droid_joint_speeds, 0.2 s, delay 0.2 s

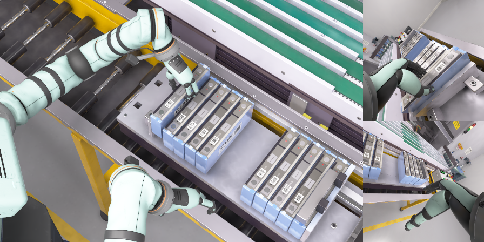R joints 134 54 -77 99 -129 107 -139, 562 -43 393, 0 0 -100, 100 0 0, 81, tips 13 -10 103, 18 89 104, 3 90 105. L joints 67 57 2 92 123 -129 32, 595 305 298, -1 1 -100, -71 71 1, 28, tips 14 -20 105, 19 -60 105, 4 -60 105. Torso joints 110. Camera 518 -442 1498, 5 48 -87, 99 -12 -1

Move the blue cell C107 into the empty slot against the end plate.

[0.02, 0.00, 0.00, -0.01, 0.00, 0.01, -0.01, 0.00, 0.000, 0.000, 0.000, 0.000, 0.000, 0.000, 0.000, 0.000, 0.000, -0.04, -0.01, 0.02, 0.00, -0.03, 0.02, -0.04, 0.85, 0.000, 0.000, 0.000, 0.000, 0.000, 0.000, 0.000, 0.000, 0.000, -0.004]
